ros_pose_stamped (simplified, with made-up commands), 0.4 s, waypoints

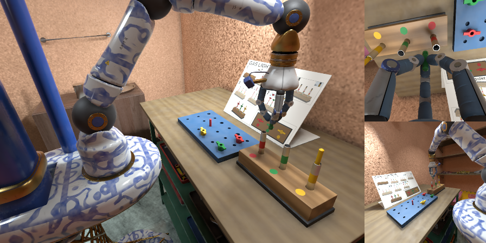R 522 -187 200, 0 1 -100, 64 77 1, 6, tips 0 -11 146, 9 6 146, -10 5 146. Base. Camera 102 -544 456, 33 83 -45, 92 -40 -6
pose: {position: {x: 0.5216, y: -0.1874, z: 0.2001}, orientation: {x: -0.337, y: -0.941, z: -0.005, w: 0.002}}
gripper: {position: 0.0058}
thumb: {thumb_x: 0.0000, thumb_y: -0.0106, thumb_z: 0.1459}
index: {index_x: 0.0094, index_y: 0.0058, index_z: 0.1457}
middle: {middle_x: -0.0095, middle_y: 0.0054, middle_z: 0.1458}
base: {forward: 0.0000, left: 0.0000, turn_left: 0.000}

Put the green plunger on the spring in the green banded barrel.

pose: {position: {x: 0.5239, y: -0.2438, z: 0.1970}, orientation: {x: -0.338, y: -0.941, z: -0.003, w: 0.000}}
gripper: {position: 0.0000}
thumb: {thumb_x: 0.0000, thumb_y: -0.0055, thumb_z: 0.1440}
index: {index_x: 0.0030, index_y: 0.0005, index_z: 0.1418}
middle: {middle_x: -0.0046, middle_y: 0.0021, middle_z: 0.1424}
base: {forward: -0.0004, left: 0.0003, turn_left: 0.000}
